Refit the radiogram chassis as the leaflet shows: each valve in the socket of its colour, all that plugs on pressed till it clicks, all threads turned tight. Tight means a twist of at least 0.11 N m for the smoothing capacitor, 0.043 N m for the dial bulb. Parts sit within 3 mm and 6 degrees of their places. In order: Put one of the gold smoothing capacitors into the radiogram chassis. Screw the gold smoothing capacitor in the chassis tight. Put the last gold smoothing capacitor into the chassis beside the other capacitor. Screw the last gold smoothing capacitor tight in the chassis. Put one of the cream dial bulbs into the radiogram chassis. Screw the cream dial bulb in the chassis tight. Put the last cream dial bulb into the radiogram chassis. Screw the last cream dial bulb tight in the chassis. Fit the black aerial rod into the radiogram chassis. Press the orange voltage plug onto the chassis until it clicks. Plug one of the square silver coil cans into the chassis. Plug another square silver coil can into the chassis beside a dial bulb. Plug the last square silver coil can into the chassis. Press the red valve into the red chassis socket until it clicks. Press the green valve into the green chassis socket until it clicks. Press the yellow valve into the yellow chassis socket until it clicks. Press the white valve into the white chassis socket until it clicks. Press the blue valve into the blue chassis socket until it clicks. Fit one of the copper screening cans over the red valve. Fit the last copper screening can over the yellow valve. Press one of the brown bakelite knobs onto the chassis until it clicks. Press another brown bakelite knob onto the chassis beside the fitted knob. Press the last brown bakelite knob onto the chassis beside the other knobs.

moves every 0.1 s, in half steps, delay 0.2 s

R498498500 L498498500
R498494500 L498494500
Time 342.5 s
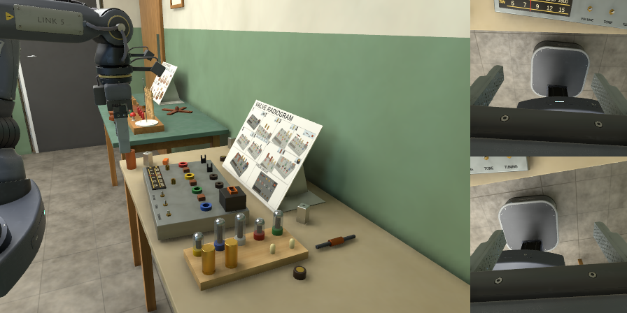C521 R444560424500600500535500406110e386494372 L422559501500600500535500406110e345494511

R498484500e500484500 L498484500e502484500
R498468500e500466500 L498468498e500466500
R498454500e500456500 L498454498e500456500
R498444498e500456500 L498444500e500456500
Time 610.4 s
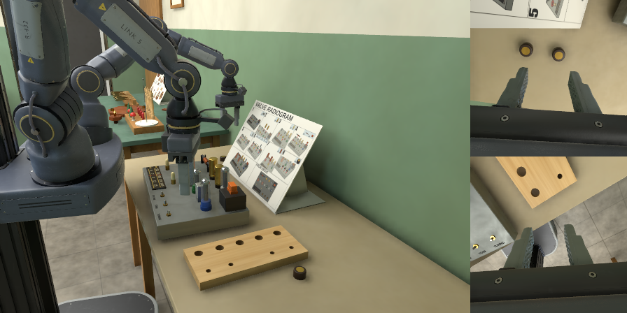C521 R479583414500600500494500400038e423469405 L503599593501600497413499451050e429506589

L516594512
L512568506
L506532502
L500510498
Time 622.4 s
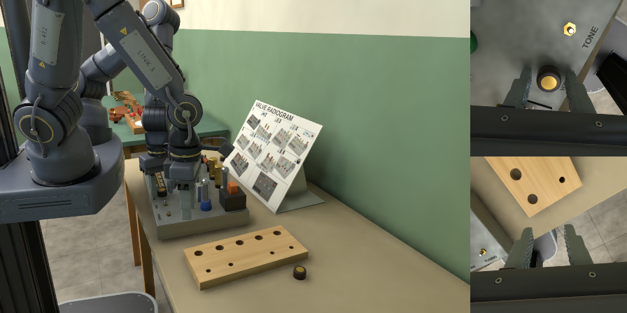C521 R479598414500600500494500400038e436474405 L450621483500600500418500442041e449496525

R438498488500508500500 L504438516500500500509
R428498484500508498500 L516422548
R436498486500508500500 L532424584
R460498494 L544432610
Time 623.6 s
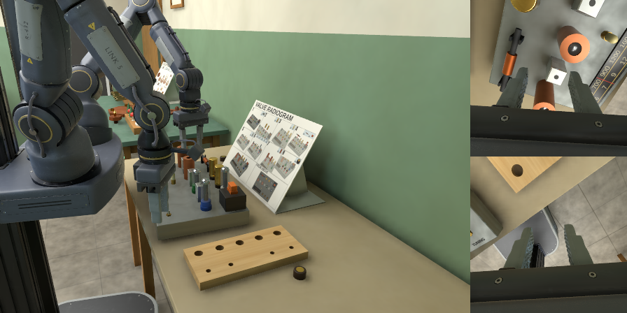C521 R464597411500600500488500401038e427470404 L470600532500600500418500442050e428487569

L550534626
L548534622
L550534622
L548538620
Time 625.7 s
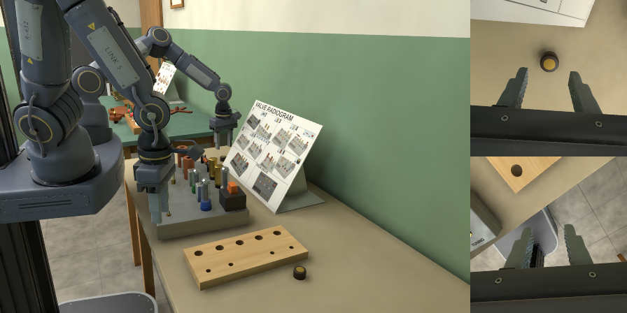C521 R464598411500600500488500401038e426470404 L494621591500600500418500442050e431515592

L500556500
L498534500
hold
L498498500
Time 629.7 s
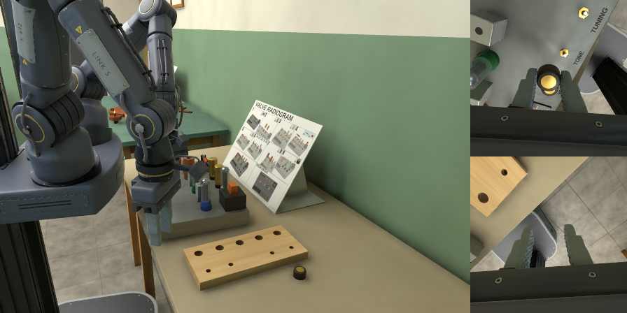C521 R468598391500600500475500403038e428472400 L456610473500600500419500442028e447493525

L498510498
hold
hold
hold
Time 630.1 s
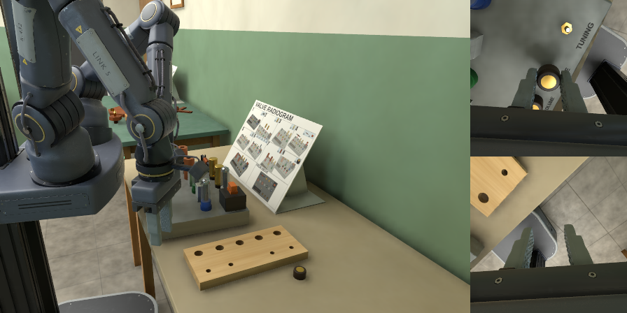C521 R468598391500600500475500403038e428472400 L455616469500600500419500442028e449497519

hold
hold
R498496504 L498498504
hold
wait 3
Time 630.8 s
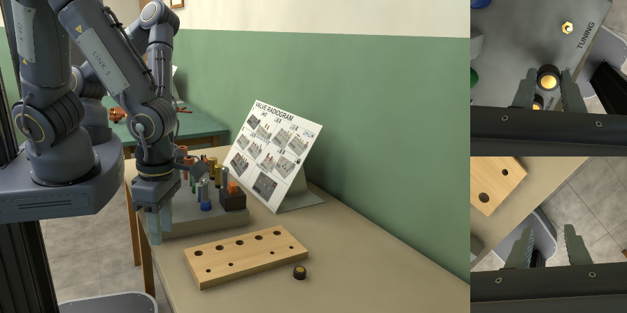C521 R468597392500600500475500403038e427472400 L455616469500600500419500442028e449497519

L496500502
L496502502
L496504502
L498506502
hold
L500500500
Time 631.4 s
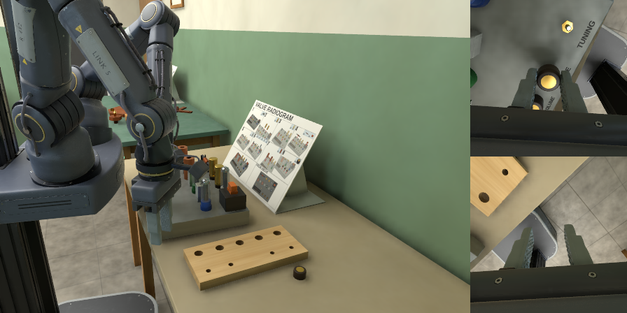C521 R468597392500600500475500403038e427472400 L455617469500600500419500442028e449498519

L500500500
L498500502
hold
L496500504
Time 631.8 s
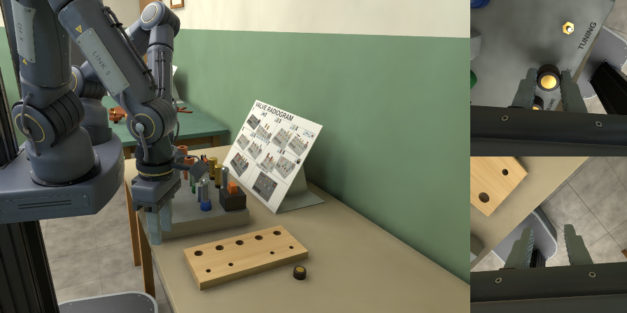C521 R468597392500600500475500403038e427472400 L455617469500600500419500442028e449498519

L496500502
L496498500
L498498500
L500500500
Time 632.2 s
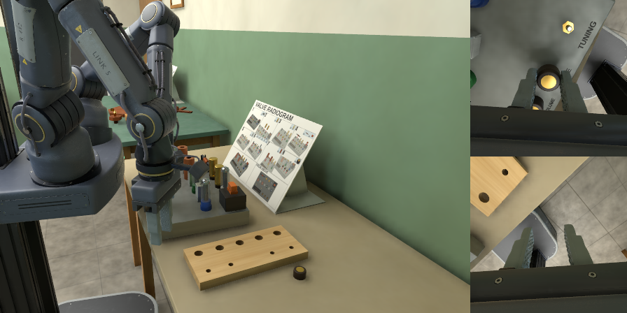C521 R468597392500600500475500403038e427472400 L455618469500600500419500442028e449498519

L500504502
L498506502
L496508502
L498508502
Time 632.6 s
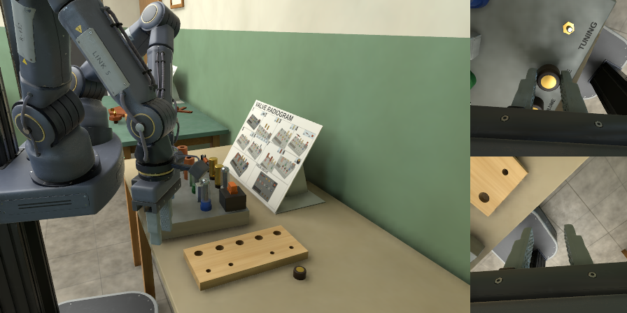C521 R468597392500600500475500403038e427472400 L455618469500600500419500442028e450498518

L498510502
L498508502
L498504502
L498500502
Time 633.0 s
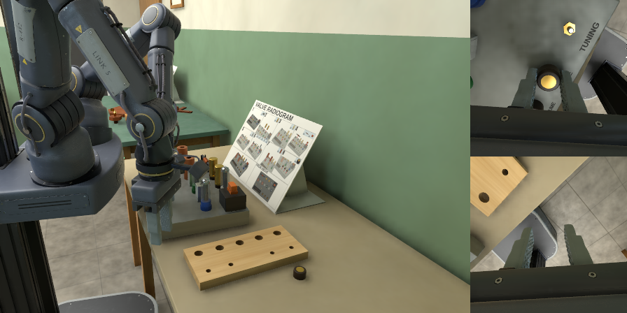C521 R468597392500600500475500403038e427472400 L455620469500600500419500442028e450499517

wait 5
L498504502
L498510502
L498512502
L498516502
hold
hold
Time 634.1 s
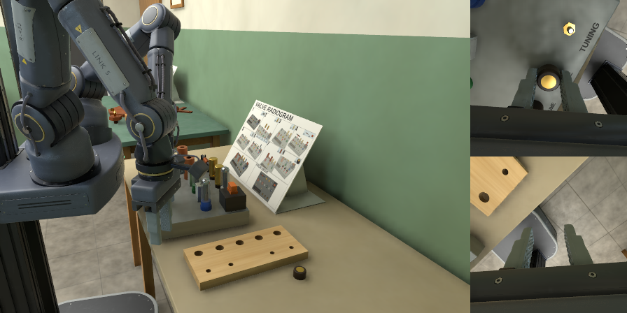C521 R468597392500600500475500403038e428472400 L455620469500600500419500442028e450500517

L498508502
L498504502
L498498502
L498496502
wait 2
L498494502
hold
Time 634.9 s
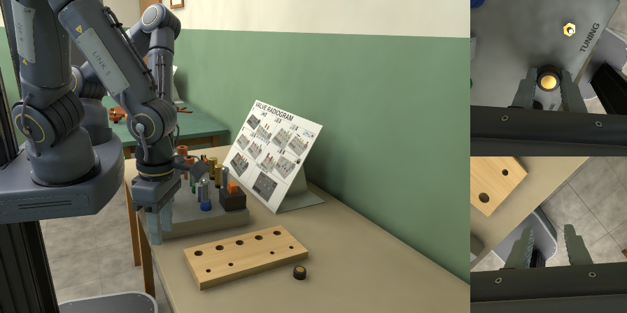C521 R468597392500600500475500403038e427472400 L455620469500600500419500442028e450500517

L498498502
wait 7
L498498502500500500513
hold
hold
hold
hold
hold
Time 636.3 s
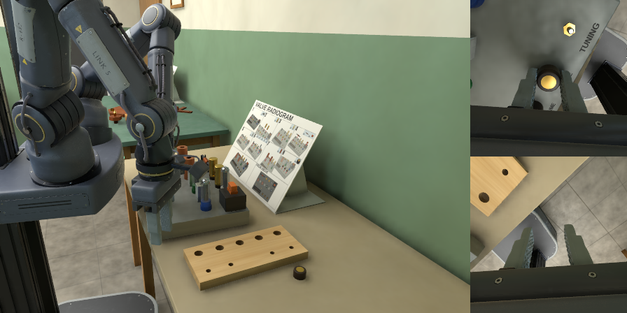C521 R468597392500600500475500403038e427472400 L455620469500600500419500441028e450500517

L498500500
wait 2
R502500502500500500512 L498494502
R524506508 L498468506
R550514514500498500500 L498440516500494500500
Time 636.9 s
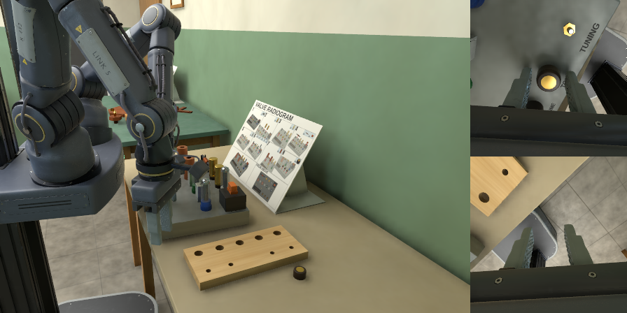C521 R468597392500600500475500403038e427472400 L455620469500600500419500442041e450500517

R580524522 L498426546500476500500
R602530526500496500500 L498424580500458500500
R616534530500496498500 L498426606500446500500
R618534530500496498500 L498434616500440500500
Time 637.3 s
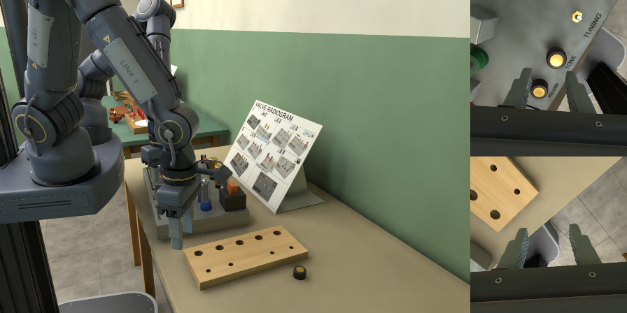C521 R481602395499600500476500403050e436476400 L455608475500600500426500433041e446492524

R618534528500496498500 L498440616500438500500
R618534528500496498500 L498440616500440502500
R620536528500496498500 L500438618502440502500
R616534528498496498500 L498444608502444500500
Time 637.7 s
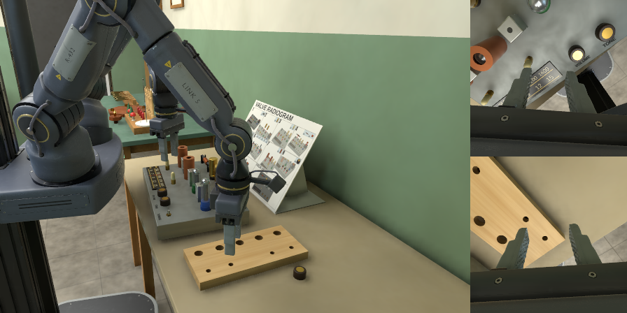C521 R507609401500600501480500402050e455487402 L455594499501600499461500408041e431479543

R612534528498496498500 L498456584500456500500
R608532526500496498500 L498468560500468500500
R584524520 L500484530502484502500
R558516512500498498500 L498494512
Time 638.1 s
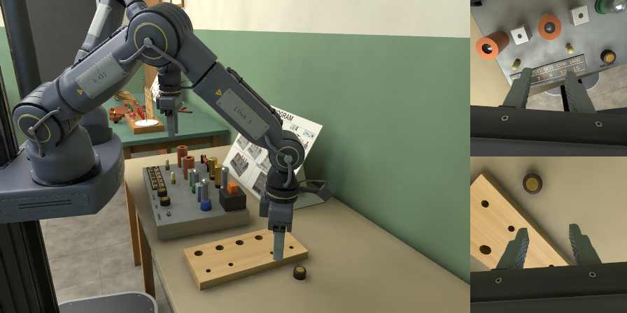C521 R531617407500600500482500402050e471504407 L455584519501600499496499400041e413472556

R528508506 L498500502500500500500
R508500502
hold
hold
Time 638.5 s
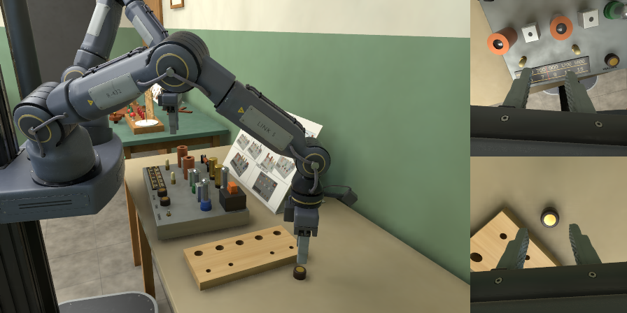C521 R542620409500600500484500401050e478516411 L455583522500600500501500400041e410471558

hold
hold
hold
R498498498
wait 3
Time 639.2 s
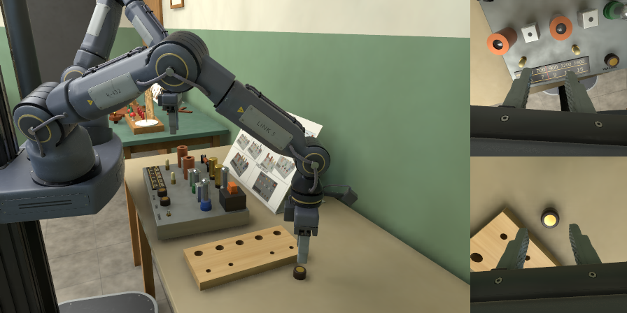C521 R542620409500600500484500401050e478516411 L455583522500600500501500400041e410471558

R496528500
R496556500
R496568500
R498558500
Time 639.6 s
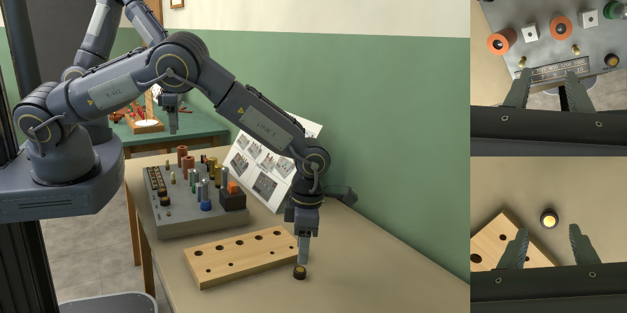C521 R542622409500600500484500401050e479517411 L455583522500600500501500400041e410471558

R498532500
R498510500
hold
R498498502500500500470
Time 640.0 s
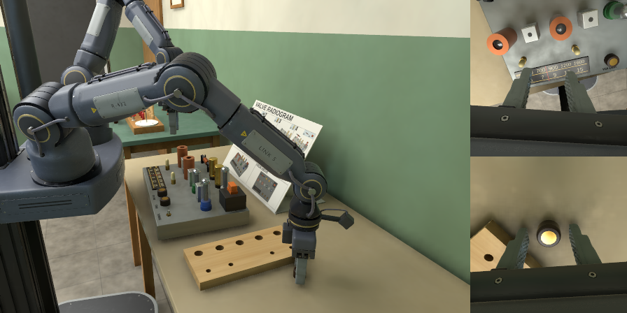C521 R542634408500600500484500401050e481525411 L455583522500600500501500400041e410471558

R498498502
hold
hold
hold
hold
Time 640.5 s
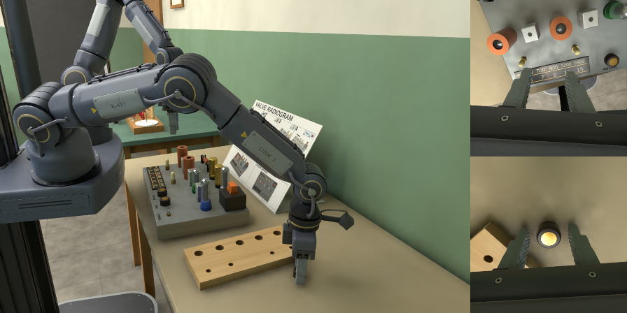C521 R542634408500600500484500401048e481525411 L455583522500600500501500400041e410471558

hold
hold
R486468506500494500500
R470442516500486500500
R436434536500472500500
